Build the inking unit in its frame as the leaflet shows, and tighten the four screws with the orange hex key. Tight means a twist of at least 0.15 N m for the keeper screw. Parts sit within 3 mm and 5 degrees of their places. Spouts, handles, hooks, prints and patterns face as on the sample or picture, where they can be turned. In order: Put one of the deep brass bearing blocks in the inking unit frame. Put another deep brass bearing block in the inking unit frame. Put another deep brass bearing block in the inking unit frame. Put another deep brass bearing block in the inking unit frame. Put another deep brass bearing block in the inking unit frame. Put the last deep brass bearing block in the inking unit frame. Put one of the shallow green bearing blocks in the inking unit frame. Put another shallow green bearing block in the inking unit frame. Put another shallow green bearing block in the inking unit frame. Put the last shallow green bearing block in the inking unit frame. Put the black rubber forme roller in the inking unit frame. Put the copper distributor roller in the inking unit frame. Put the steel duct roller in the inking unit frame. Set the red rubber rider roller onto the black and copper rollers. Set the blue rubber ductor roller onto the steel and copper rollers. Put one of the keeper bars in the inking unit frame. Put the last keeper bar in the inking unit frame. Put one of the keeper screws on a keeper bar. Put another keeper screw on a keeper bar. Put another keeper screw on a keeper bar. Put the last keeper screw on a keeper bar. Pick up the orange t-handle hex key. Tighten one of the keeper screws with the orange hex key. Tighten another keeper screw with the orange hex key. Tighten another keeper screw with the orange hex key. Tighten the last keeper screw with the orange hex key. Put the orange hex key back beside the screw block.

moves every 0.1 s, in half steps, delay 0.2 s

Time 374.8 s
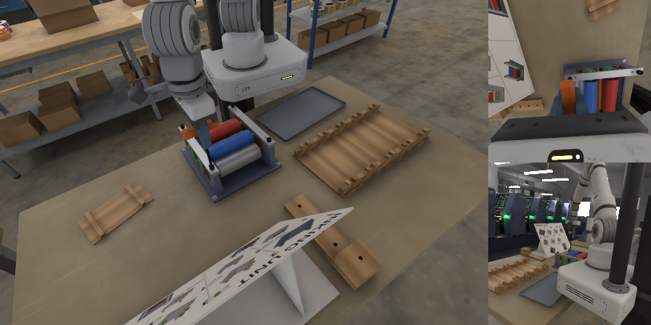C547 R470591349500600500431500572017e482472420

R500498500501390498500
R500500500500390500500
R500500500500390500500
R502500501500390500500
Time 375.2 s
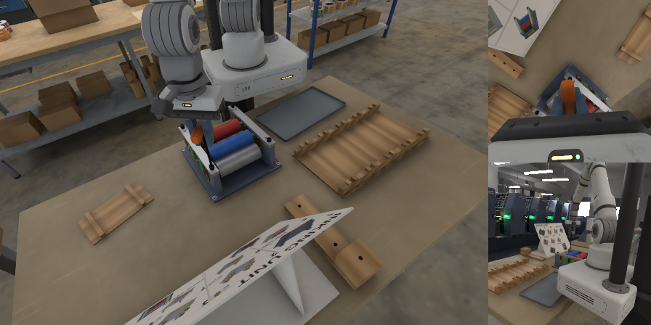C547 R470591349500600500400500498017e482472420

R502500501500390500500
R499498502500390500500
R499500502501394498500
R499504502501420498500
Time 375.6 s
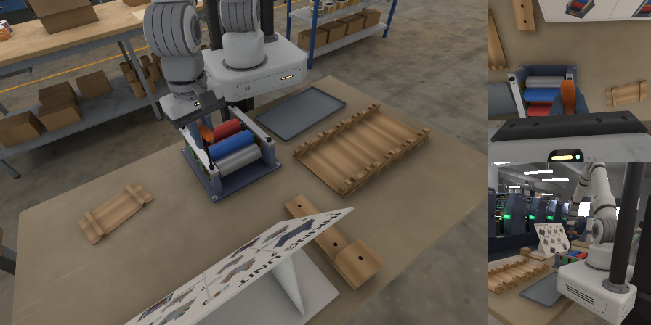C547 R470591349500600500434500424017e482472420

R500510500500452500500
R500508500500492500500
R500502500500530500500
R500500500500568500500
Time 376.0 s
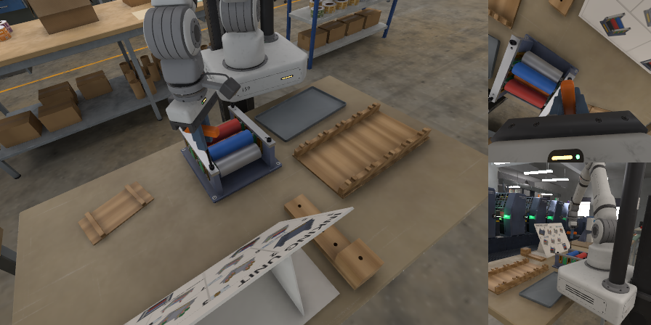C547 R470592349500600500467500406017e482473419

R500500500500596500500
R500502500500608500500
R500502500500610500500
R500502500500610500500
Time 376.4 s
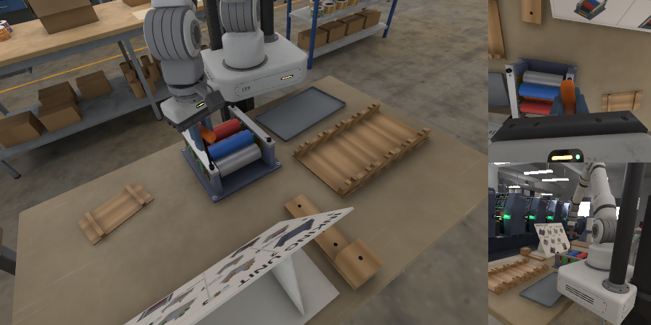C547 R470592349500600500417500445017e482473419

R500502500500610500500
R500502500499612502500
R500504500499612502500
R500502500500610500500
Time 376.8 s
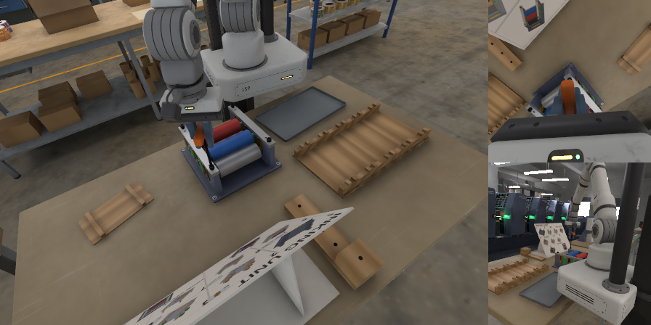C547 R470592349500600500403500525017e482473419

R500502500500610500500
R500502500500610500500
R500502500500610500500
R500502500500612500500
